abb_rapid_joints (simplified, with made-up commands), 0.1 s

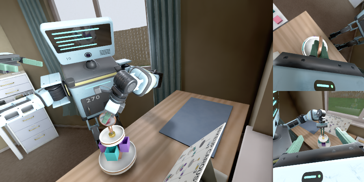R joints 103 64 0 121 -59 85 8, 342 -266 546, 48 81 -34, 87 -49 6, 110. L joints 117 10 -69 76 -66 90 -56, 482 -68 270, -35 -48 -80, -81 59 0, 8. Torso joints 375. Base. Camera 965 -141 589, -81 42 -40, 51 85 -14
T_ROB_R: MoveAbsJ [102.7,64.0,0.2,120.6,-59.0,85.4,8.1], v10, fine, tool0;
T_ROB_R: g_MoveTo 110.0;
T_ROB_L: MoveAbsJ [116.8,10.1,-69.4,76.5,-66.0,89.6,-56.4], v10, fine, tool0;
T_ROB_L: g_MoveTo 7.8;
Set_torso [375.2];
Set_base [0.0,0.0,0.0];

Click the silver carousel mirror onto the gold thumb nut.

T_ROB_L: MoveAbsJ [116.6,10.3,-69.5,76.6,-66.1,89.5,-56.5], v30, fine, tool0;
T_ROB_L: g_MoveTo 0.1;
Set_base [-0.2,0.0,0.0];
